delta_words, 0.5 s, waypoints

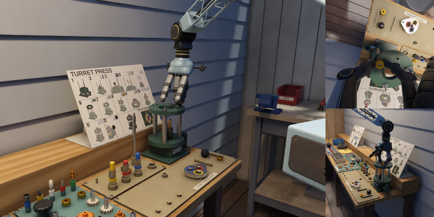R 79 249 1191, -2 100 -5, -38 -6 -92, 21, tips 0 -23 175, 30 127 155, 0 21 179, -30 126 156. Camera 488, 0 24 97, 100 -2 0

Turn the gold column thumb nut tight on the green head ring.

R left 1 up 1 cw 54 close 15t500512495i500501499m500490497r500500500
